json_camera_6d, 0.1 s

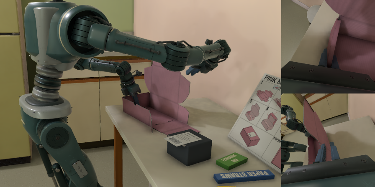R 227 -96 1440, -46 40 79, 88 7 47, 16. L -22 53 1641, 30 84 46, 55 24 -80, 8. Base. Camera 1320, 1 -96 -28
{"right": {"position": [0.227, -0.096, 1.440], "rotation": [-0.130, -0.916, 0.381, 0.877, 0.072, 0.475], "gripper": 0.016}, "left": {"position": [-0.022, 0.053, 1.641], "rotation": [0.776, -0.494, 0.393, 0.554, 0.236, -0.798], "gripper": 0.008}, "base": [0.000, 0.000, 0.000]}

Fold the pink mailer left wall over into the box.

{"right": {"position": [0.253, -0.069, 1.413], "rotation": [-0.109, -0.908, 0.404, 0.906, 0.077, 0.416], "gripper": 0.016}, "left": {"position": [-0.022, 0.060, 1.643], "rotation": [0.776, -0.494, 0.392, 0.551, 0.230, -0.802], "gripper": 0.004}, "base": [0.000, 0.000, 0.000]}
